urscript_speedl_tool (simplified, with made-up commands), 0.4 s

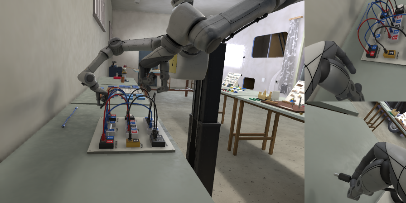R -338 331 1394, 5 100 -1, 74 -2 68, 0, tips 18 43 123, 19 57 125, 7 48 68, -11 47 60. L 10 96 643, 0 100 0, 81 0 -59, 12, tips 16 -30 122, 18 -71 124, 7 -47 80, -11 -43 71. Base. Camera 400, 1 20 98, 100 -5 0

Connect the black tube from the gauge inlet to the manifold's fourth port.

right: speedl(in_tool([-0.184, 0.164, -0.014, 0.12, -0.14, 1.02]), a=5)
right: rq_move(254)
right: set_thumb([0.000, 0.000, 0.000])
right: set_index([0.000, 0.000, 0.000])
right: set_middle([0.000, 0.000, 0.000])
right: set_ring([0.000, 0.000, 0.000])
left: speedl(in_tool([0.000, 0.000, 0.000, 0.00, 0.00, 0.00]), a=5)
left: rq_move(224)
left: set_thumb([0.000, 0.000, 0.000])
left: set_index([0.000, 0.000, 0.000])
left: set_middle([0.000, 0.000, 0.000])
left: set_ring([0.000, 0.000, 0.000])
set_base([0.000, 0.000, 0.000])
